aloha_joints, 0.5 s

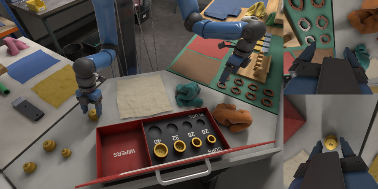R joints 48 0 119 -2 -104 8, 336 -508 41, 15 -21 -97, -83 -56 0, 61. L joints -12 39 74 0 -113 12, 630 100 106, 0 0 -100, 0 -100 0, 94. Torso joints 615. Base. Camera 782 -570 625, -50 40 -77, 64 77 -2
[-0.207, 0.674, 1.299, 0.000, -1.974, 0.207, 1.00, 0.830, -0.007, 2.081, -0.036, -1.812, 0.132, 0.65, 0.615, 0.000, 0.000, 0.000]

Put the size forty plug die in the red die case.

[-0.207, 0.674, 1.298, 0.000, -1.973, 0.207, 1.00, 0.830, -0.009, 2.082, -0.036, -1.811, 0.133, 0.00, 0.615, 0.000, 0.000, 0.000]
